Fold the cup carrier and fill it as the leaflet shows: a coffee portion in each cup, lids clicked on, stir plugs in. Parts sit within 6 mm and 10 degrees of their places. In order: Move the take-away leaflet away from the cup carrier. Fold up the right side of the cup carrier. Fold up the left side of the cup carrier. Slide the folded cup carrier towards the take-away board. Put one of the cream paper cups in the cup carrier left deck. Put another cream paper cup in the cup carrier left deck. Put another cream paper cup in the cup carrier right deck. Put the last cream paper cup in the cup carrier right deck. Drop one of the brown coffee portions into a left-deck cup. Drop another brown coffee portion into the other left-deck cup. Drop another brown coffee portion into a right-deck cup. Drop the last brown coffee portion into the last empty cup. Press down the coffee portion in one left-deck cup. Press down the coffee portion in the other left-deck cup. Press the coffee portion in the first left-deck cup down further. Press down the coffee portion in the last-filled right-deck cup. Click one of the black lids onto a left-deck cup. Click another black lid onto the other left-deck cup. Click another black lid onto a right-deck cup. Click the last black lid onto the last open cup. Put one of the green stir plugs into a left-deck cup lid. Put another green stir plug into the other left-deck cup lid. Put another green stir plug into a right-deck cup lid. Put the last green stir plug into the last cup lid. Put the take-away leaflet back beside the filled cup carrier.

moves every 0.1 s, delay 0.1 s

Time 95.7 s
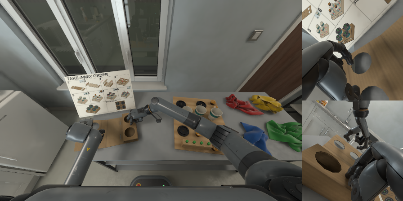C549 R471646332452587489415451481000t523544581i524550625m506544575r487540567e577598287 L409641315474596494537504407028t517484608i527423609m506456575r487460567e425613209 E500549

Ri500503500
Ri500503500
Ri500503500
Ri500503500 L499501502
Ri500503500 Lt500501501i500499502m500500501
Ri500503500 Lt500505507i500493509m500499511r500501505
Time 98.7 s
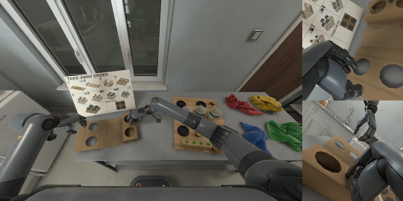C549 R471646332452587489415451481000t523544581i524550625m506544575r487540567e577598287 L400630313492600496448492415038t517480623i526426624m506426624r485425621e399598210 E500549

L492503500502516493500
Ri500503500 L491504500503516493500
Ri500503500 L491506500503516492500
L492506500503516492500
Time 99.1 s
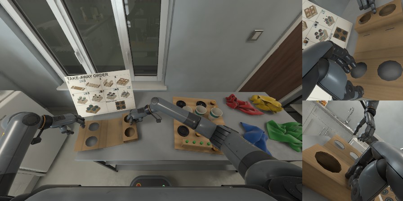C549 R471646332452587489415451481000t523544581i524550625m506544575r487540567e577598287 L397631313502600502428503430040t517481623i526425624m506425624r485425621e397597213 E500549

L492506500503516492500
L492507500504516492500
L492507500504516492500
L491506500504516492500
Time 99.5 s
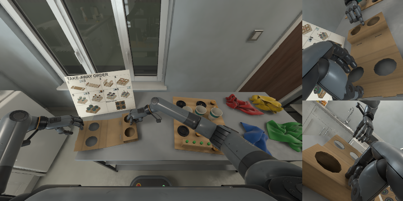C549 R471646332452587489415451481000t523544581i524550625m506544575r487540567e577598287 L395633312515599506414516451040t517481623i526425624m506425624r485425621e395597219 E500549

L491506501503516492500
L492507501503516492500
L493507500503514493500
L494505501502510495500
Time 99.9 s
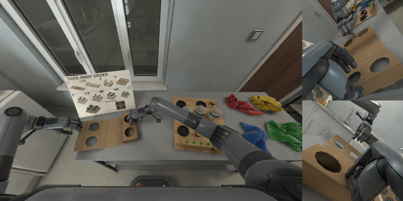C549 R471646331452587489415451481000t523544581i524550625m506544575r487540567e578598287 L392635311528596507408529474040t517481623i526425624m506425624r485425621e393596227 E500549

L495503501501506497500
L498502501500503499500
hold
Ri500502500
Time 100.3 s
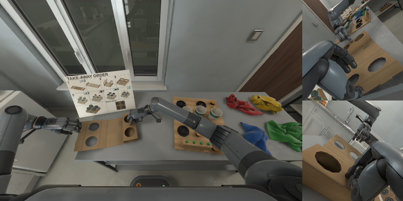C549 R471646331452587489415451481000t523544581i524550625m506544575r487540567e578598287 L391636311531595507407532480040t517481623i526425624m506425624r485425621e393596230 E500549

Ri500502500
hold
L498502502
L498503503
L498503503
hold
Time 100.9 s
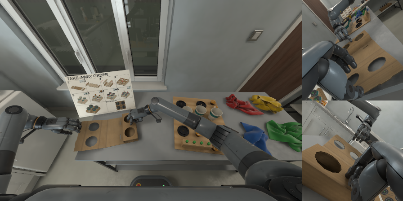C549 R471646332452587489415451481000t523544581i524550625m506544575r487540567e577598287 L391636311531595506407531479040t517481623i526425624m506425624r485425621e393596230 E500549

L499501502
hold
Lt500501500i500499500m500498500r500499500
L498510502501500497500t500502500i500498500r500498500
L497522502501500494500
R499514500 L497531502501500493500
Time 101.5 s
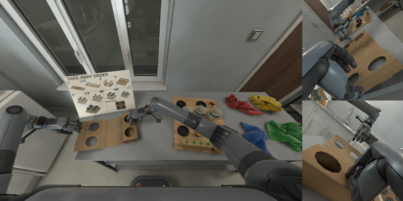C549 R471646332452587489415451481000t523544581i524550625m506544575r487540567e577598287 L391639312534594507408534480042t517483623i526424624m506424624r485423621e393597232 E500549

L498534503502500492500
L508527504502500494500
L519516507
Ri500503500 L519508506499500505500
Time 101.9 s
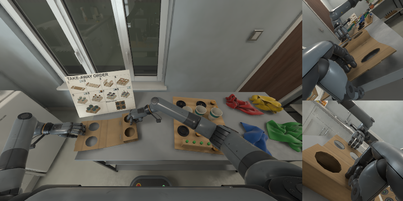C549 R471646331452587489415451481000t523544581i524549624m506544575r487540567e578598287 L394650313543590510412544481043t517483623i526423624m506423624r485423621e397601236 E500549

Ri500503500 L510504504497500511500
L504504503496500515500
R499513499i500502500 L503504503496500517500
L503505502496500517500
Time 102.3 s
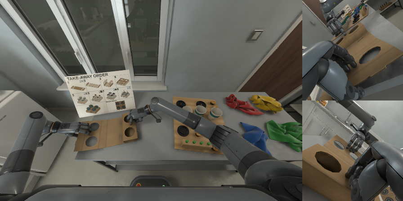C549 R471646332452587489415451481000t523544581i524550625m506544575r487540567e577598287 L398652314529595506407530480045t517484623i526423624m506423624r485423621e397601232 E500549

L503506502496500517500
L504506503496500518500t500496500m500499501r500503500
L504505503496500518500t500491500i500503500m500500501r500505500
L506504503495500518500t501487499i500505500m500501500
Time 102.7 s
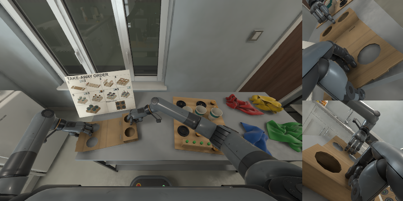C549 R471646332452587489415451481000t523544581i524550624m506544575r487540567e577598287 L398653314504600501402504479047t517487623i526424624m506424624r485423621e396599228 E500549

Ri500503500 L509502504495500519500
Ri500503500 L511500504496500518500t500492499i500502500
L512499505497500515500t500497499i500499500m500499500
L514499505t501500500i500496501m500498501
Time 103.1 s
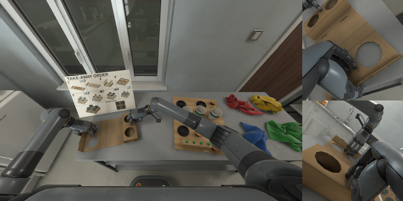C549 R471646332452587489415451481000t523544581i524550625m506544575r487540567e577598287 L401653314478597495405477479037t517480623i526429624m506425623r485428621e394597228 E500549

L517499506500500499500t500501500i501494501
L517501505502500492500
L515503505503500486500t500495500m500498500
L512505505503500483500i500498500m500499500r500495500
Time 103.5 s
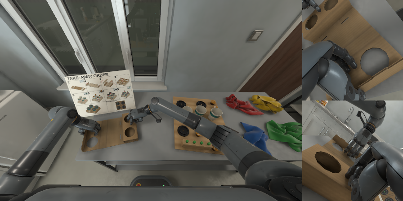C549 R471646332452587489415451481000t523544581i524549624m506544575r487540567e578598287 L407652316476597495405475479050t517490624i526425624m506424624r485428621e395598229 E500549

Ri500503500 L510507504503500482500t500489500
L508508503503500484500t500486499
Ri500504500 L505507503503500488500t500484499
L504506503502500492500t501482499
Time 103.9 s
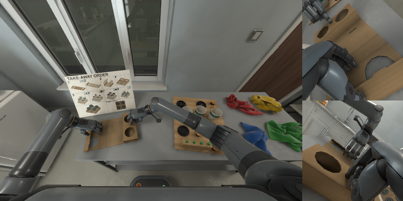C549 R471646332452587489415451481000t523544581i524549624m506544575r487540567e578598287 L412654317501600501402501478053t516493624i526423624m506423624r485423621e399602228 E500549

Lt501483499
Ri500503500 Lt501482499
R499514500 Lt502482498
Lt502481498
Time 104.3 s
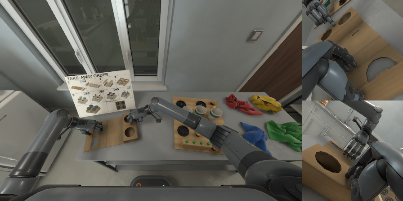C549 R471646332452587489415451481000t523544581i524550625m506544575r487540567e577598287 L412654317504600502403504478048t516488624i526423624m506423624r485423621e398602229 E500549

hold
Lt502483498
Ri500503500 Lt502483498
Ri500503500
Ri500503500
Ri500503500 L502507501t503486498i500499500m500499500r500499500
Ri500503500 L497500500499501497500t503493499i501493500m500494500r499493500
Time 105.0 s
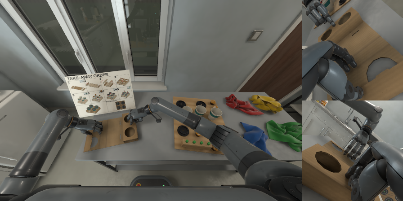C549 R471646332452587489415451481000t523544581i524550625m506544575r487540567e577598287 L412653318503600502402504478043t516482623i526423624m506423624r485423621e398602229 E500549

Ri500503500 L491491499t503501501i501488500m500488500r499488500
Ri500503500 L483483499500500496500t502515502i501484500m500484500r499484500
Ri500502500 L477482497501500494500t501523502i501485500m500484500r499486500
Ri500502500 L478487497502500490500t499523500m500490500r499490500
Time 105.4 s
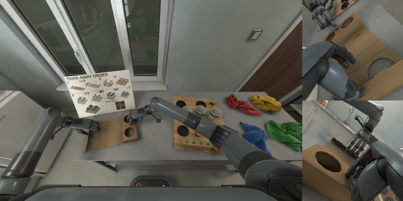C549 R471646332452587489415451481000t523544581i524551625m506544575r487540567e577598287 L408648316507600502403508479062t519486625i528408625m506408625r483408621e397600228 E500549

Ri500502500 L481495498502500486500t498515499
R499514499i500502500 L486500499502500486500
Ri500502500 L490501500502500488500
Ri500502500 L495502501501500493500
